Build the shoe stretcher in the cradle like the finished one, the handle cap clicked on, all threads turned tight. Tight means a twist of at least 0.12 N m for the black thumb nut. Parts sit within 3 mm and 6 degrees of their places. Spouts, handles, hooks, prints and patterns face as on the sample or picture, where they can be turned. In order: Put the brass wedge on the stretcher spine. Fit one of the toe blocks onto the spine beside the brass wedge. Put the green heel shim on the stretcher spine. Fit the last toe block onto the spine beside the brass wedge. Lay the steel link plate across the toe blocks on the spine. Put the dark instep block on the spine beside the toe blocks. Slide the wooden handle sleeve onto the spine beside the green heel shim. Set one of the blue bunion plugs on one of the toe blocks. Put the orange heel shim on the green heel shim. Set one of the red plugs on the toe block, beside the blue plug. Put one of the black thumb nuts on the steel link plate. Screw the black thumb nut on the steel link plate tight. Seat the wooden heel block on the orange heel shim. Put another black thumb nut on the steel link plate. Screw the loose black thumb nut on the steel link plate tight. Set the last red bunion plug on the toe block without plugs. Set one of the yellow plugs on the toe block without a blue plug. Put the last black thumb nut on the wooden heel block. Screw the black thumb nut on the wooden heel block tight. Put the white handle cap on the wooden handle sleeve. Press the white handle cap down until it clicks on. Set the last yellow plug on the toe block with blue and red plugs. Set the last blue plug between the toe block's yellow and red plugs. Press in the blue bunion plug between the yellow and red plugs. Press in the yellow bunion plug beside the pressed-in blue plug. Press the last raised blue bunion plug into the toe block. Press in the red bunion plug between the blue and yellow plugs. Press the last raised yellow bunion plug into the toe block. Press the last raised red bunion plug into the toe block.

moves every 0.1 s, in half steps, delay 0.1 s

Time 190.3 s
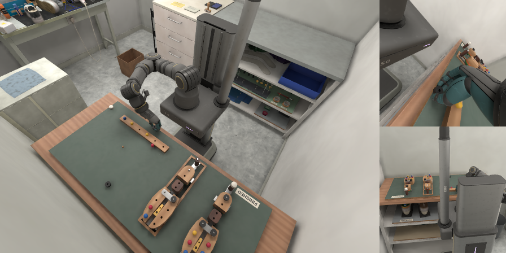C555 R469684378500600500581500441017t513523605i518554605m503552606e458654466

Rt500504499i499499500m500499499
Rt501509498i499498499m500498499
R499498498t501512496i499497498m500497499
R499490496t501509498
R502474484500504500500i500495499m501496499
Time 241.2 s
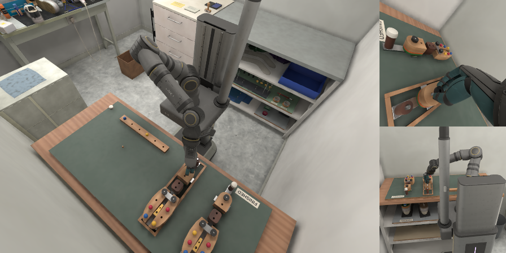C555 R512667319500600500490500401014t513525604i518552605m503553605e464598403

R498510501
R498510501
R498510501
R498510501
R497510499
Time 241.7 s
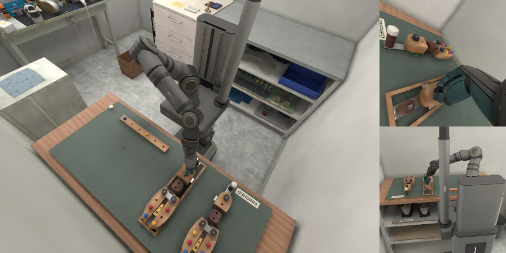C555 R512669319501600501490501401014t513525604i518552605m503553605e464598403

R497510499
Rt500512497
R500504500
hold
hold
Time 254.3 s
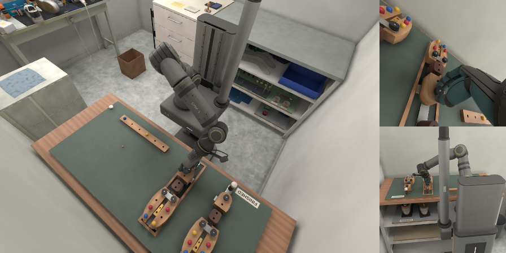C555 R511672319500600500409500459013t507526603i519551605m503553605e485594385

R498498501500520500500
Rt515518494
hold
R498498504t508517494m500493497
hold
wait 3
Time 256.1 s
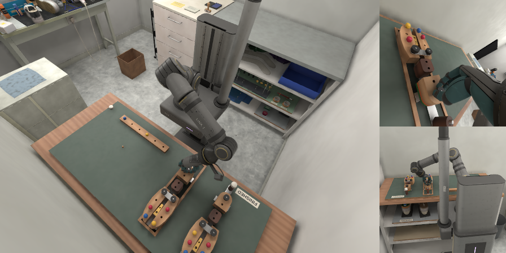C555 R511672318500600500400500508009t517529603i518548604m503554605e490600377

R501498509t500513496
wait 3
Rt500513496i499492498
hold
Rt499511497i499493498
Rt499509497i499495498m501492497
Rt498506498i499497498m501493497
Rt498504499i500498499m501496499
Rt500501500i500499500m500498500
Rt501500500i500500501m499500500
Rt500499500i499501500m499501500
Rt500498500i499501500m500501500
Rt499497500i499502499m500502499
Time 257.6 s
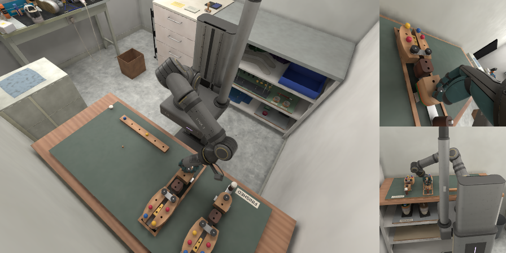C555 R511672318500600500400500508014t516526604i518550605m502556606e490600377

Rt499494500i500507500m500505499
Rt498495500i499511499m501506499
Rt498496500i499512500m501503500
Rt498498500i498508499m501500500
Ri500501500m500498500
Rt499499500
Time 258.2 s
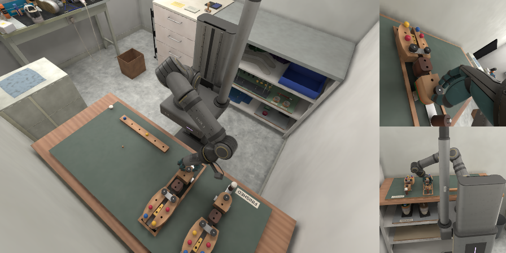C555 R511672319500600500400500508028t514521604i518561605m503561605e490600377

Rt499499500i501497501
hold
hold
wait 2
R497500502
hold
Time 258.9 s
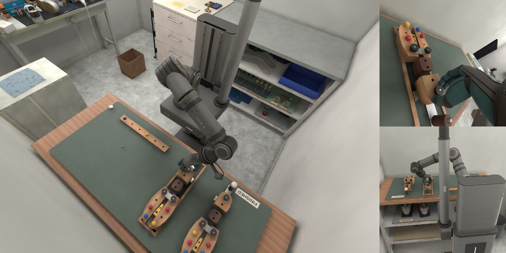C555 R511672319500600500400500508027t513520604i518559605m503559605e490600377

hold
hold
R497494499500484500500e490496507
R494490499500466500500
R496490501500440500500
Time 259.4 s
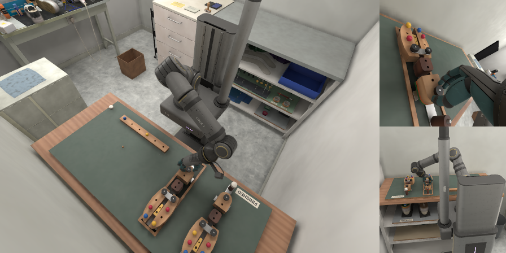C555 R511672319500600500400500503027t513520604i518559605m503559605e490599377

R497494499500422500500e473468551
R500496500500410500500
R500498500500408500500e463472560
R498504501500422500500
R498508501500440500500
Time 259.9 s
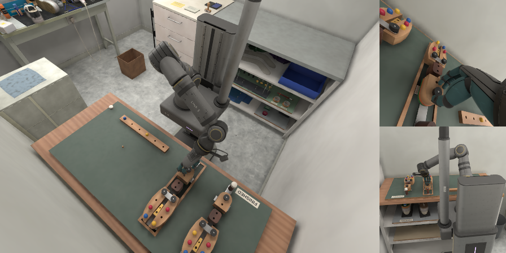C555 R511671319500600500417500444027t513520604i518559605m503559605e484593388

R498508501500466500500
hold
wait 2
Rt500502500i500497500m500498501
Rt500504500i500495500m500496501
Rt500504500i500495500m500496500
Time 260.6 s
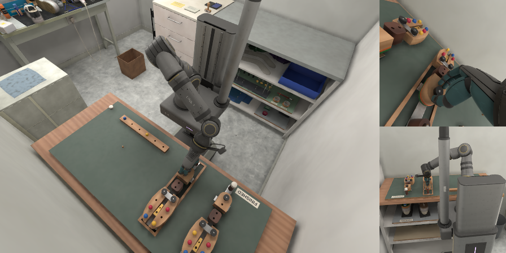C555 R511672319499600500431500428026t513520604i518558605m503559605e480591393

Rt500504500i500495500m500494500
Rt500502499i499498499m500499499
Rt501510498i499495498m500498499
Rt501518494i499490496m500496498
Rt502523492i499487495m500494498
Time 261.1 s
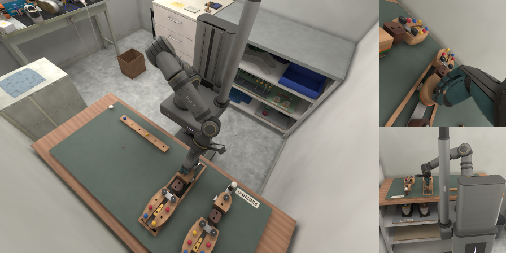C555 R511672319499600500431500428017t513523604i517553605m503553605e480591393

R497498499499504498500
R497498499499524498500t503522492i500485495m501494498
R496498501500548500500
R497498499500564500500e525518455
R497498499500570500500t504516495i499491497m500497499
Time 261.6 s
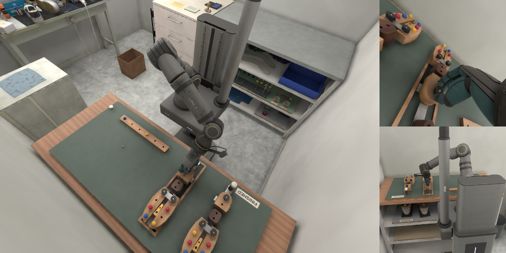C555 R511672319500600500419500442014t510525604i519551605m504552604e482592391

R496500501500572500500t506517495i498491497
R495500503500572500500t506518494m500495498
R495498503500572500500t507520493i498490496m500493497e522530457
R496498505500566500500t509522492i499489496m500492497
R496498505502546499500
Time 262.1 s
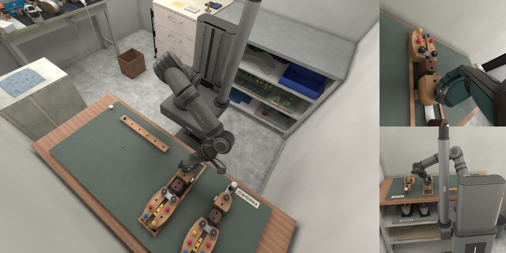C555 R511672318500600499400500493013t507525603i518549604m504553605e488597380

Rt512522492m500491496
R497498507500508500500t513521492i498491496
Rt514519493i497492496m500492496
Rt515518494i497493497m500493497
hold
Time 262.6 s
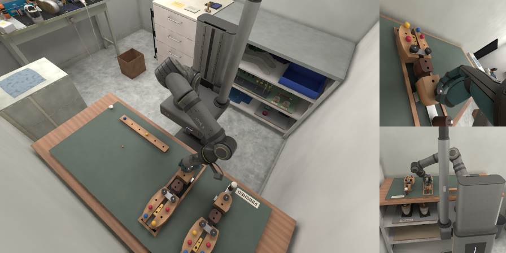C555 R511672318500600499400500508012t506526603i519549604m504553605e490600377

Rt515518494
hold
hold
Rt507509498i499496499m500496499
Rt499500500i500499500m500499500
Rt499499500i500501500m500501500
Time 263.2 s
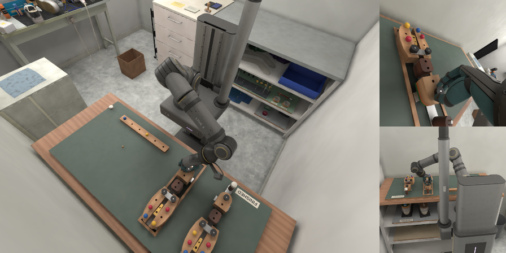C555 R511672318500600499400500508014t509525604i518550605m503553605e490600377

Rt500499500i500502500m500502500
Rt501499500i500503500m500503500
Rt501498500i500504500m500503500
Rt503491500i500512500m500508500
Rt504486500i498518500m500513500
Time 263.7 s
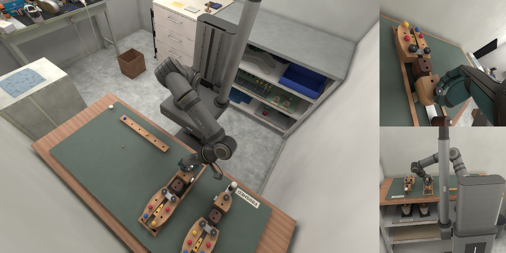C555 R511672319500600500400500509020t508522604i519553605m503556605e490600377

Rt503489500i499514500m500510500
Rt502494500i499507500
Rt501499500
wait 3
R498494501
R498488501
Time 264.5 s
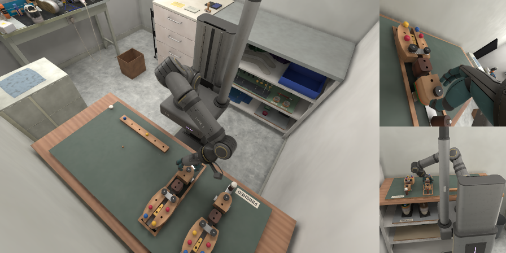C555 R511672319500600500400500509045t512510604i518569605m503568605e490600377

R495476503
R487466509
R470466524500502500500
R449476543500504500500e473466551
R426486562500506500500e467458570
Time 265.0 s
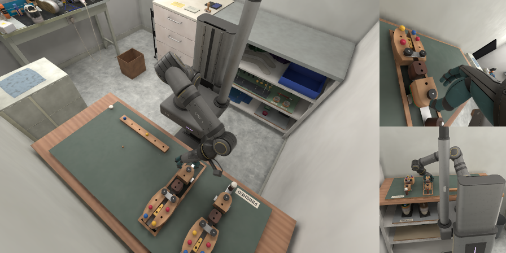C555 R509667321500600499400500509045t512510604i518569605m503568605e489596381

R405494578502508499500e470452589
R395498588502508499500e483448606
R391500593503508501500e502448613
R393500591501508502500e519454614
R394500590501508502500e516468604
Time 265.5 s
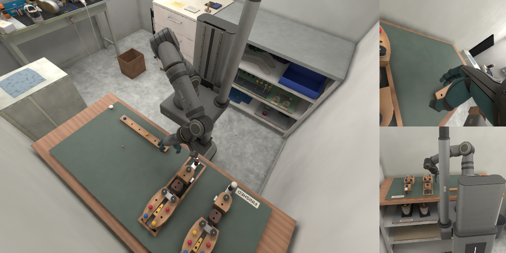C555 R489665338501600499401501514045t512510604i518569605m503568605e484586401

R396500589500510500500e487488597
R391500590502510499500e456508598
R388502592500510500500e442522602
R387508595501510502500e450530602
R387516595501510502500
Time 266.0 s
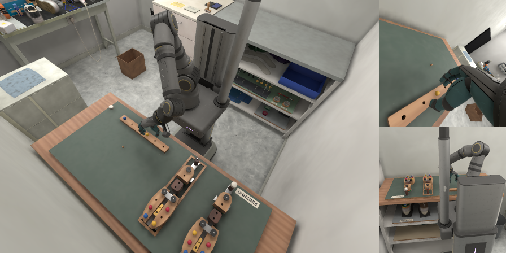C555 R465666358501600500402501520045t512510604i518569605m503568605e480583425

R389522594501510502500
R389526594500510500500
R389528594500510500500
R389528594501510502500
R389528594501508502500
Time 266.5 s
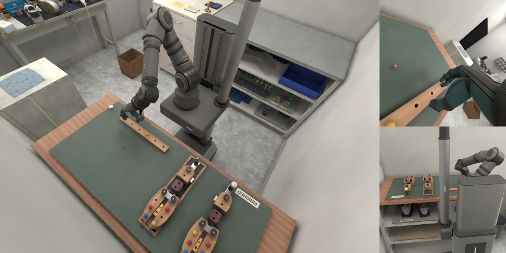C555 R438671381501600499404501528045t512510604i518569605m503568605e475591448

R388528592501508502500
R390528591501508502500e498524537
R396526587501510502500e492524532
R412524574501508502500e489524524
R433520558501506502500
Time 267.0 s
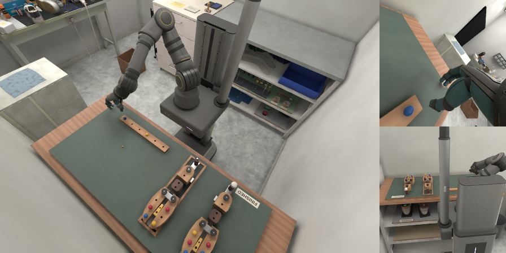C555 R416677400500600500406500533045t512510604i518569605m503568605e476596456

R458514534
R476508518500502500500
hold
hold
hold
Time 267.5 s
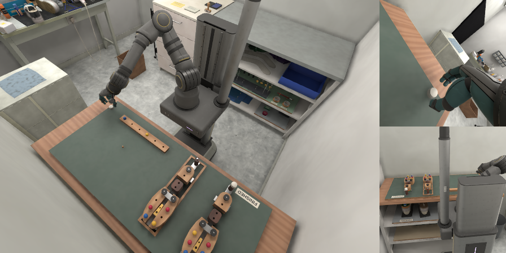C555 R407680408500600500406500535045t512510604i518569605m503568605e474598458

hold
hold
hold
R501500497
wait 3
R499508498t500505500i500495500m500496500
R501518497t500506500m500495500
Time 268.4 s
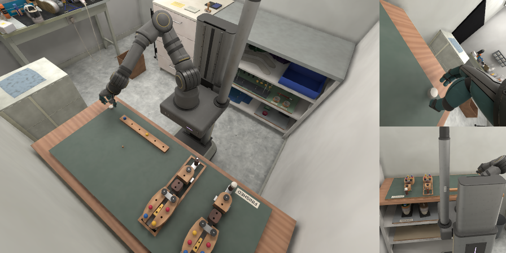C555 R407680408500600500407500536045t512510604i518569605m503568605e474598458

R499524496501500502500i500495500m500495500
R499522496t500504500i500495500m500495500
R498516497t500504500m500495500
R499512498i500496500m500495500
Rt500504500i500496500m500495500
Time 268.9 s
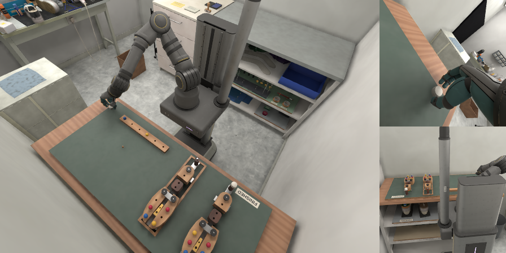C555 R407684407500600500407500536031t512517604i518561605m503561605e472599457

Rt500504500i500496500m500495500
Rt500504500i500496500m500495500
Rt500504500i500496500m500495500
Rt500504500i500496500m500495500
Rt500499500i500496500m500500499
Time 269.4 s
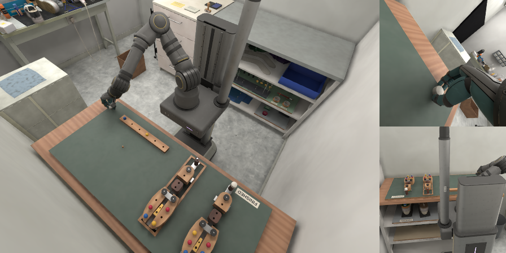C555 R407685407499600500407499536020t513522604i518555605m503554605e471600457

Rt500501500i499500500m500499500
Rt500505499i500499500m500498499
R501496497t501510498i500497499m500496499
R501488494500498500500
R508472483500490500500i500495499
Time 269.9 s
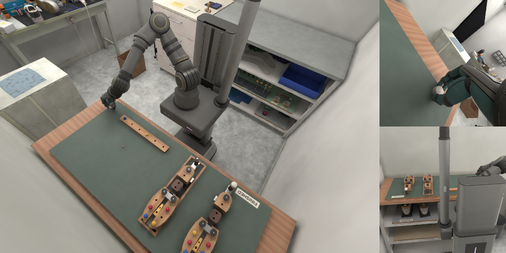C555 R407685407500600500407500536018t513523605i518554605m503553605e471600457

R518454465500480500500m500496499e521486503
R534436435500464500500e525484505
R548426409500448500500e523488506
R562432390500436500500e516496506
R574446383500428500500t500509497i499495498m501496498e502504506
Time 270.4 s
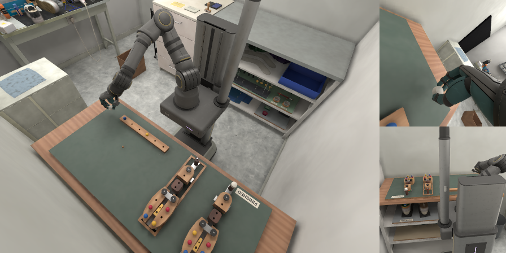C555 R412674397499600500401499516017t513523605i518553605m503552606e476597457

R581466383500424500500t500510497e488512503
R588482386499422498500t500511497i499494498m501495498e476516499
R592494392499422498500e468520495
R597500396499422498500e464520488
R601502403499422498500e460522483
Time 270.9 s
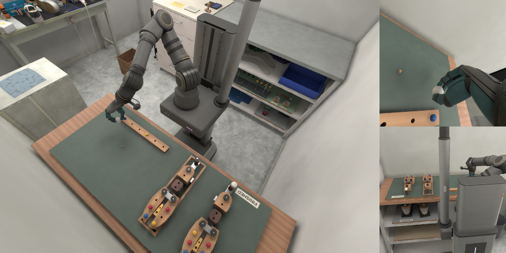C555 R431666371499600500409499459017t513523604i518553605m504552605e473598457

R608502409499422498500e456522476
R610500416499424498500e454524473
R616502422499424498500e453524464
R621502429499422498500e453524457
R626502433500422500500e451524446
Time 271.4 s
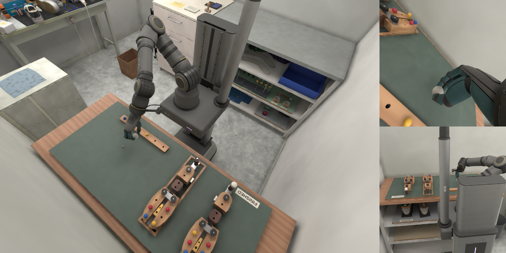C555 R455666351499600500447499415017t513523604i518553605m504552605e464603452

R630500439500422500500e449526436
R636502445501422497500
R640502452501422497500
R642504458501422497500
R646504464499424498500
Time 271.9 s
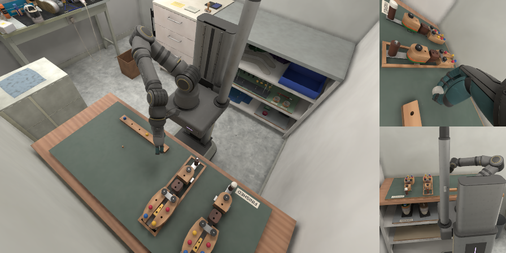C555 R485666338499600500506500400017t513523604i518553605m504552605e453608437

R645506470499428498500e479528387
R632504479499436498500
R607504485501448497500
R571502492501466497500
R538502497500480500500t500509498i500495499m500496499
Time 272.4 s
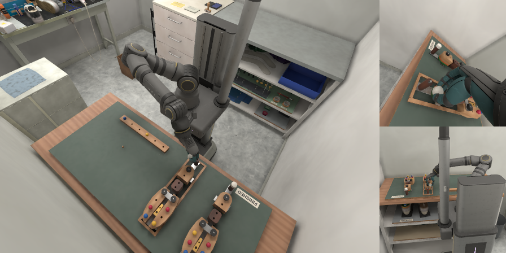C555 R515667332500600500556500417017t513523604i518553605m504552605e450612413

R516500499t500507499i500496499
hold
hold
Rt500508498
hold
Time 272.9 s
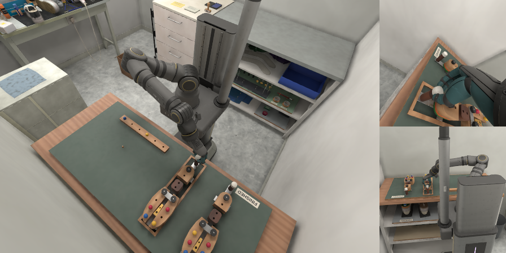C555 R521668331500600500563500422017t513523605i518553605m503552606e450613408

hold
hold
hold
R497498502
hold
hold
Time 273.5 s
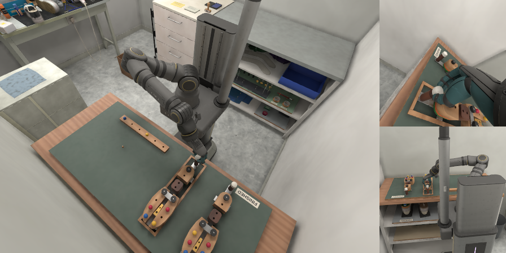C555 R520668331500600500563500422017t513523605i518553605m503552606e450613409

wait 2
R500502500
R500504500
R500506500498500501500
R500506500
R498508501
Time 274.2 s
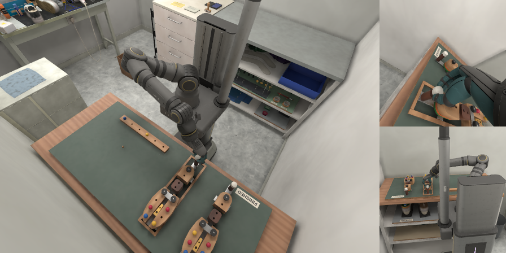C555 R520668331500600499563500422017t513523605i518553605m503552606e450613409

R497510499
R497510499
R500508500
R500506500
R500506500
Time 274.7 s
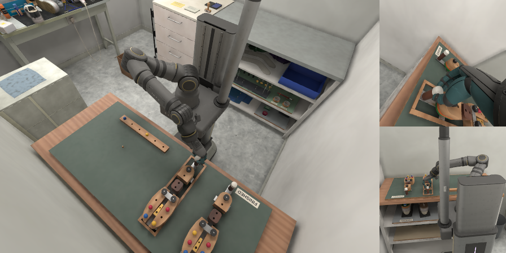C555 R520670331499600499563499422017t513523605i518553605m503552606e450613409

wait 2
Rt500509498
Rt500510497i500495498
Rt500512497m500495498
Rt500509498i500496499m500496499
Rt500503500i500499500m500499500
Rt500499500i500501500m500501500
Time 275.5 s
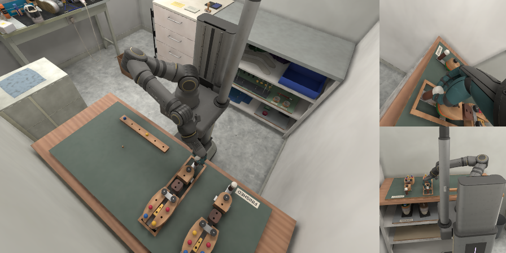C555 R520671331499600499563500422018t512523605i518553605m503552606e450613409

Rt500498500i500501500m500501500
Rt500498500i500502500m500502500
Rt500498500i500503500m500503500
Rt500496500i500505500m500507500
Rt500497500
Rt500499500
Ri499502500m500501499
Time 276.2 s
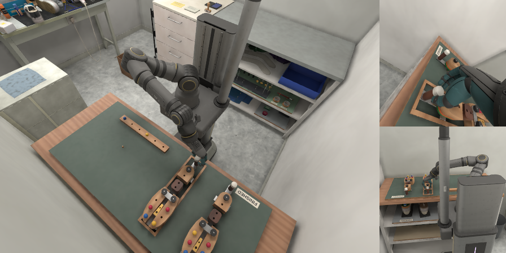C555 R520671331499600499563500422029t512518605i518559605m503560606e451613408

R497498499
R498490501
R498480501
R500474500
R500474500
R499482498
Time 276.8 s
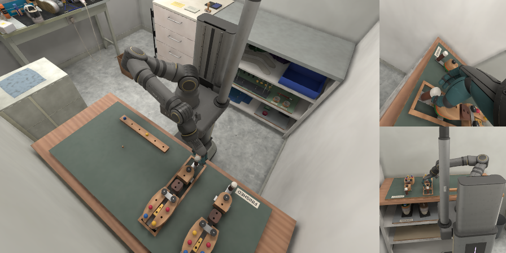C555 R520668331499600499563500422029t512518605i517560605m503560605e451613409

R498490501
hold
hold
hold
R500500500499498498500t500504500i500498500m500498500
Rt500506500i500496500m500495500
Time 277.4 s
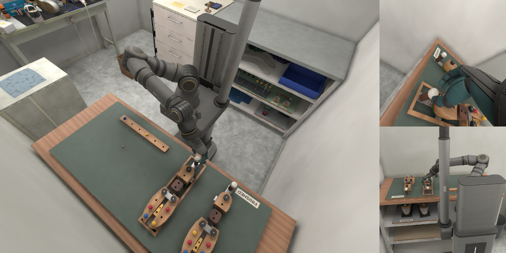C555 R520666331499600499563499422029t512518605i517560605m503560605e451612409

hold
R498498501502500499500t500505500i500496500m500495500
Rt500505500i500496500m500495500
Rt500505500i500496500m500495500
Rt500505500i500496500m500495500
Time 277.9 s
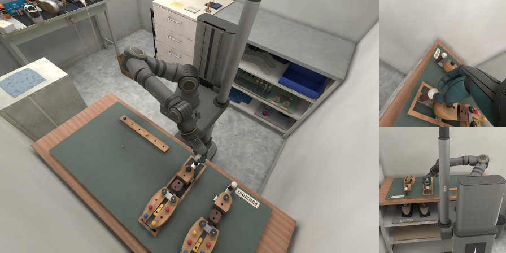C555 R520666332500600499563499423015t512526605i517555605m503553605e450613410

Rt500505500i500496500m500495500
R500504500t500505500i500496500m500495500
R500508500t500505500i500496500m500495500
R498518501t500506500i500496500m500495500
R498524501i500496500m500496500e497510495
